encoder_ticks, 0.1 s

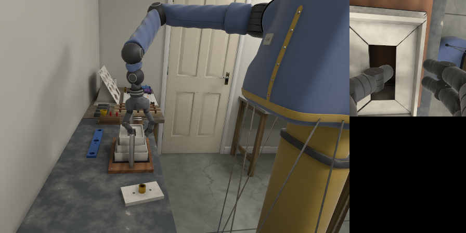R joints 95 45 -121 117 -66 -4 -20, 597 -260 122, -11 0 -99, -99 2 11, 45, tips 0 -34 176, 15 33 178, -15 34 178. Torso joints 896. Camera 671 725 551, -22 -92 -33, -97 20 9
3124,2560,668,3375,1303,2004,1819,45,0,-34,176,15,33,178,-15,34,178,896

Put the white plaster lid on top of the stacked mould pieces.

3125,2560,669,3376,1301,2005,1819,46,0,-35,177,15,33,178,-15,34,178,896
